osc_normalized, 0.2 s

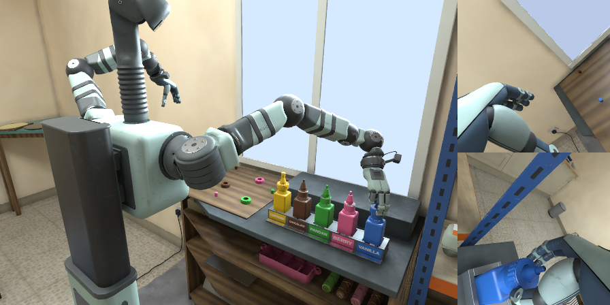R 483 -513 154, 0 0 -100, -85 -53 0, 40, tips 12 12 104, 19 65 105, 5 64 105, -8 36 47. L 442 330 394, 0 0 -100, -99 -17 0, 81, tips 13 10 103, 18 -89 104, 3 -89 105, -11 -90 102. Base. Camera -377 -681 593, 72 61 -32, 64 -77 -2

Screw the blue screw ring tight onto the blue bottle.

[0.000, 0.000, 0.002, 0.004, 0.002, 0.645, -0.28, 0.001, -0.022, 0.000, 0.000, 0.030, 0.000, 0.000, 0.040, 0.000, 0.000, -0.010, 0.022, -0.002, 0.005, -0.001, 0.000, 0.000, 0.000, -1.00, 0.000, 0.000, 0.000, 0.000, 0.000, 0.000, 0.000, 0.000, 0.000, 0.000, 0.000, 0.000, 0.000, 0.000, 0.000]
